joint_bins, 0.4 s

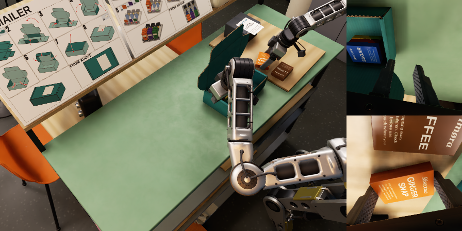R joints 100 47 -115 107 74 -55 48, 496 -179 29, 35 12 -93, -33 94 0, 83. L joints 63 47 -43 109 71 -102 34, 481 213 151, 31 -14 -94, 27 96 -6, 30. Torso joints 384. Base. Camera 183 797 925, 38 -44 -81, -76 -65 0

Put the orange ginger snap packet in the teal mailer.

139 129 132 132 140 118 126 177 128 128 128 128 128 128 128 70 128 128 128 128
